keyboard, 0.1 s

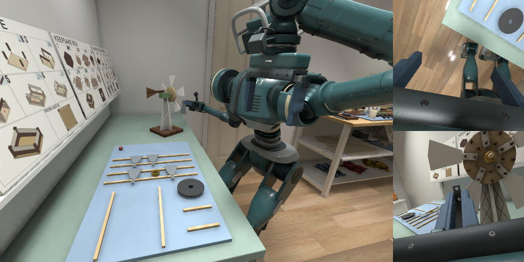R -69 237 1193, -56 -28 -78, -81 0 59, 10. L 163 94 395, 0 100 1, -48 -1 87, 110. Base. Camera 1209, 1 34 94, 100 -4 0

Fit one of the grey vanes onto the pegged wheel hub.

R> a15 r3 w8 e2 j1 x10
